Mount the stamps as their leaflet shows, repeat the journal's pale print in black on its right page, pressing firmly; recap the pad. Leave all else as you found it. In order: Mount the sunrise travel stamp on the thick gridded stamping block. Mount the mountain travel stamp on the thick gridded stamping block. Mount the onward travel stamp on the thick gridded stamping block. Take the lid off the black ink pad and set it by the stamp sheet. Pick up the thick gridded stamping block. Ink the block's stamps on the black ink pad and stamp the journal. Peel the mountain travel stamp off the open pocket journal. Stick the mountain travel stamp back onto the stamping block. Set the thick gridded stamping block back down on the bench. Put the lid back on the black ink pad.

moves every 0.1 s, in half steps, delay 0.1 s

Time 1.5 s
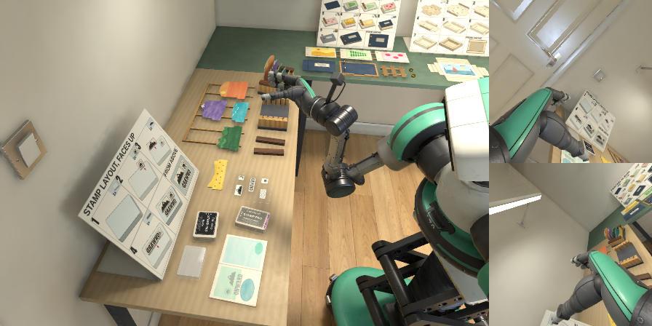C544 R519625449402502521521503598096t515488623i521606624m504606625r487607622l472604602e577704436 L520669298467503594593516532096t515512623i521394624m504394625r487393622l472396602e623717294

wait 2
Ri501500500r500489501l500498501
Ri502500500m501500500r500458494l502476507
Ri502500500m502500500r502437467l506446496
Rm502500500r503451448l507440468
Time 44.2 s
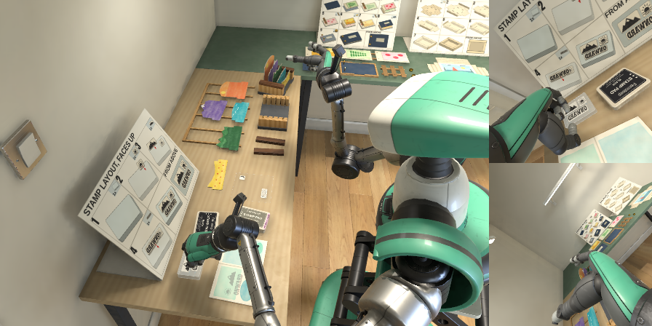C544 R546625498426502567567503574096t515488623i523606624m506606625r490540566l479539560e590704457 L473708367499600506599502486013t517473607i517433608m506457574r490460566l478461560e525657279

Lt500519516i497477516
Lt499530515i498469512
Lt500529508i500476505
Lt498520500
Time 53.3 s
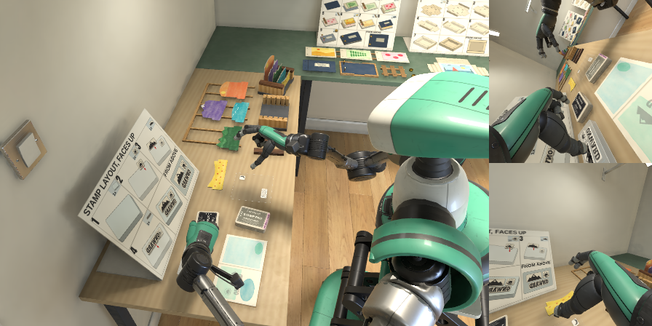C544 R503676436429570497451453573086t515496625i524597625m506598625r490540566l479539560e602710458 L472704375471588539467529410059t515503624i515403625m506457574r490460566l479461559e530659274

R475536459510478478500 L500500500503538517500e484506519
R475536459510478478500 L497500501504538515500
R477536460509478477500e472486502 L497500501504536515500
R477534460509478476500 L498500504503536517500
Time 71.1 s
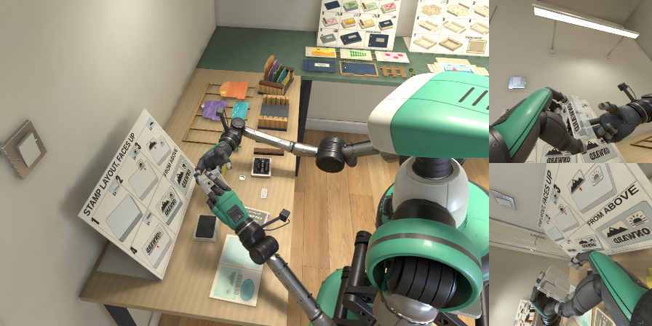C544 R480683420521487403410537476078t515500624i524594626m506594625r490540567l479539560e573692453 L482681409450526583539592495060t515503625i515400625m507455563r490458556l478459551e569719309

R504496455504494502500t500505500i500498500m500497500l500501500
R507496461t500499500m500499500l500500501
R508496470m500501500e507510499
R505496485m500501500e506506505
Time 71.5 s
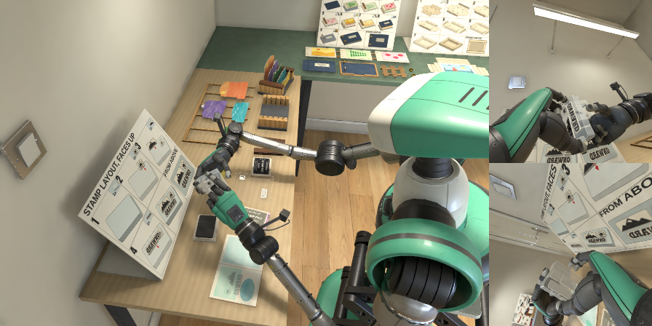C544 R480682411525489404411537472072t515504624i524592626m506591625r490540566l479540560e572693449 L482681409450526583539592495060t515503625i515400625m507455563r490458556l478459551e569719309

hold
hold
R500500500
Rt500502500i500498500m500497500
Rt500505500i500496500m500495500
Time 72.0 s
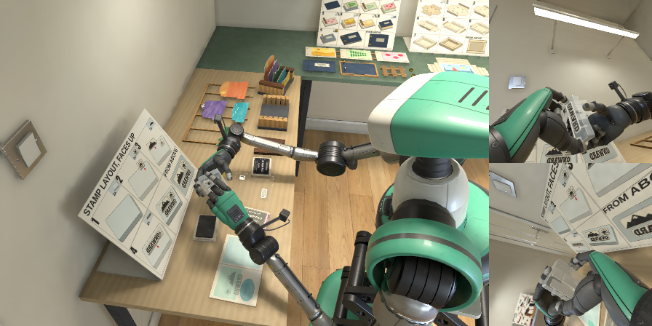C544 R481682409525489404411537472074t515503624i524592626m506591625r490540566l478539560e573694450 L482681409450526583539592495060t515503625i515400625m507455563r490458556l478459551e569719309

Ri500496500m500495500
Rt500504500i500496500m500495500
Rt500504500i500496500m500495500
Rt500504500i500496500m500499500
Rt500504500i500496500m500501500
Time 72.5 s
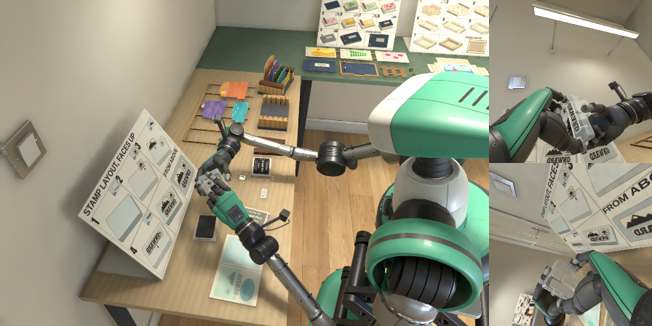C544 R481682409525489404411537472062t515509624i524586626m506585625r490540566l478539560e573694450 L482681409450526583539592495060t515503625i515400625m507455563r490458556l478459551e569719309

Rt500501500i499500500m500499500 L500500500
Rt500514499i499494500m500491499r500500499l500500498
Rt502528495i499486499m500485497r500500497l501500497
Rt503537491i499480497m499481495
Rr500500497l501501497
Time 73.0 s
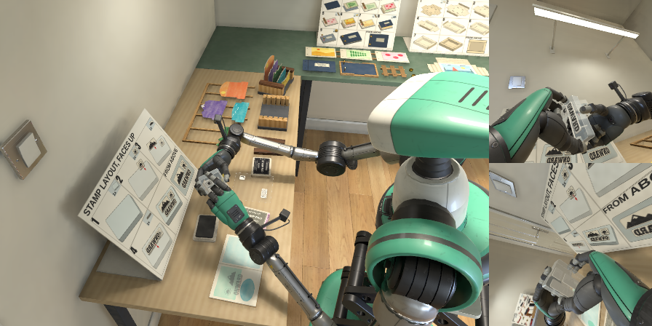C544 R481682409525489404411537472056t515513624i523584626m507584625r490540564l479539558e573694450 L482682409450526583539592495060t515503625i515400625m507455563r490458556l478459551e569719309

Rt503537490i499479497m499479495r500500497
Rr500500497l500500498 Li501521503r500499499
Rr500500497l500500498
Lt500481501i501516503
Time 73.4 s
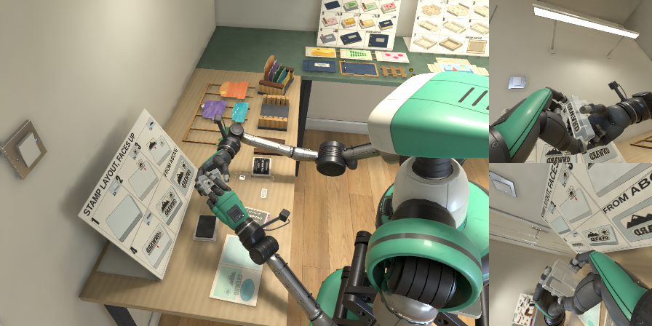C544 R481682409525489404411537472056t515513624i524583625m506584625r490540560l479540555e573694450 L482682409450526583539592495060t515503625i515400625m507455563r490457556l478459551e569719309

Rr500501497l500501498 Lt500494501i500505501r500501500
Lt500501500i499500500
Lt500501500i499499500
Rr499501499l500501498 Lt500501501i500499500
Lt500501500i500499500
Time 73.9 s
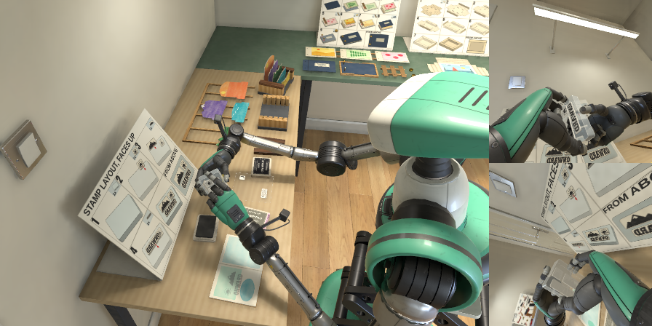C544 R481682409525489404411537472056t515513624i524583625m506584625r490541557l479541553e573694450 L482682409450526583539592495064t515506624i514398625m507455563r490458556l478459551e569719309

Lt500504499i500497499m500500502r500500502l500501501
Rr500502499 Lt500504499i500496499m500501506r500501504
Lt500505499i501497499m500502507r500501507l501502505
Lt500502499m500501507l501501504
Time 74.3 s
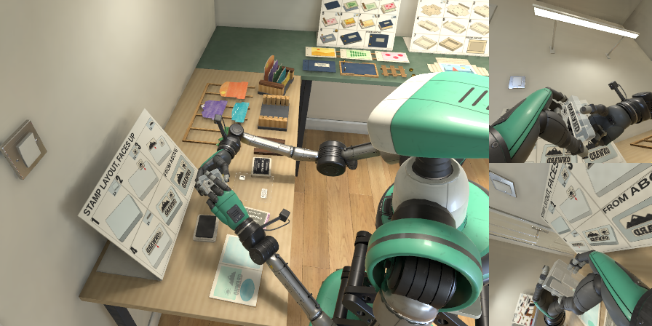C544 R481682409525489404411537472056t515513624i524583625m506584625r490542556l478542551e573694450 L482682409450526583539592495069t515510624i514395624m507456565r490458558l478460552e569719309

Lm500500505r500501504
Lr500501503l500500502
Lm500499502r500500502
Lr500500502l500500502
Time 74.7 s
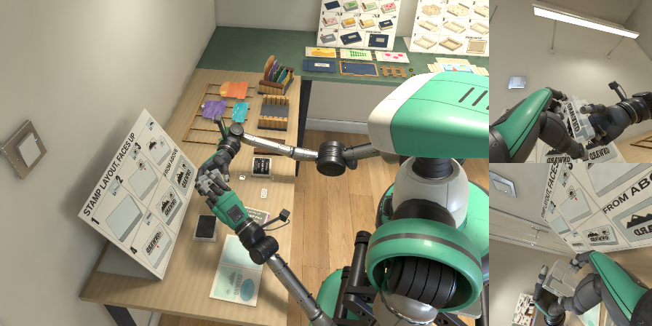C544 R481682409525489404411537472056t515513624i524583625m506584625r490543556l478542551e573694450 L482682409450526583539592495072t515512623i515394623m507457573r490460565l478461557e569719309

hold
Ll501500502
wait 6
L502498496
L504496482
L505490467
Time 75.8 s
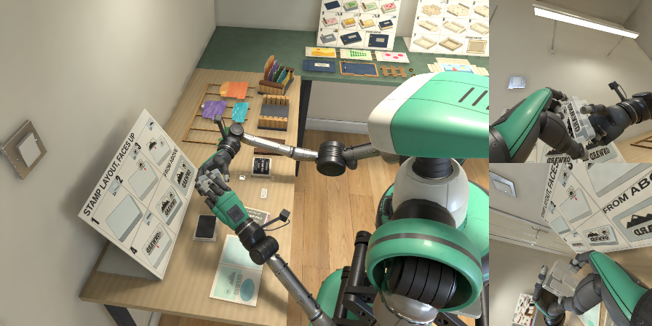C544 R481682409525489404411537472056t515513624i524583625m506584625r490543556l478542551e573694450 L482681408450526583539592495072t515512623i515394623m507456574r490460566l479461559e569719308

R497500510504500502500 L497476454
R493502519509500504500 L486462451
R491506514519500507500 L466444455502502501500
R492506503528498507500 L447428462
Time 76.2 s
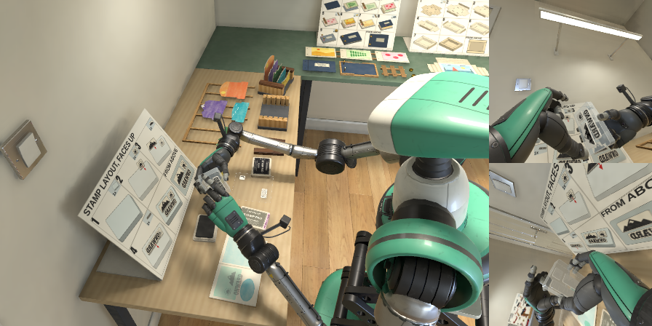C544 R480683411525493404411536474056t515513624i524583625m506584625r490543556l478542551e572692451 L481676399450526583539592495072t515512623i515394623m507456574r490460566l479461559e567717301

R492506494533498509500 L437420465
R492506494537498511500 L437420465
R493508492537500511500 L440424467
R493506492537500511500 L446428470
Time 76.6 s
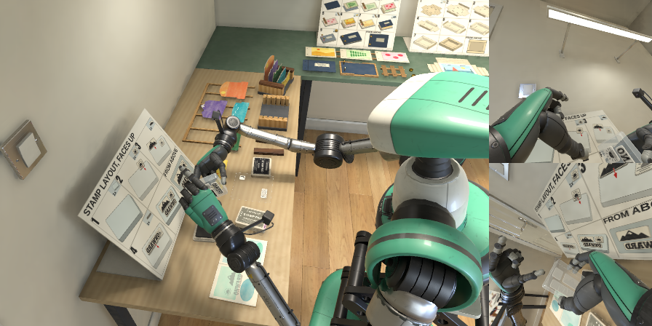C544 R478686410527518405409536481056t515513624i524583625m506584625r490543556l478542551e570688453 L468661392451525583539592495072t515512623i515394623m507456574r490460566l479461559e552708294

R494508490537500511500 L458446477
R494506490539498512500 L472462484
R494508490537498511500 L487482494
R492506489537500511500 L496492498
